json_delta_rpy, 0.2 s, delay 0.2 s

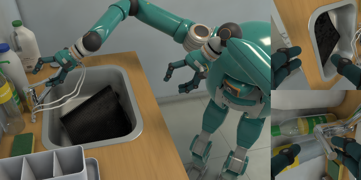R 570 -658 1010, 66 -56 -50, -37 33 -87, 50, tips 0 -34 146, 12 33 147, -12 33 147. L 382 -197 1052, 27 -52 -81, 37 -72 58, 48, tips 0 33 146, 12 -32 147, -12 -32 147. Camera 1015 40 1601, -64 -40 -66, -53 85 0

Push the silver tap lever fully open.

{"right": {"position": {"x": 4.2, "y": -4.4, "z": 11.1}}}
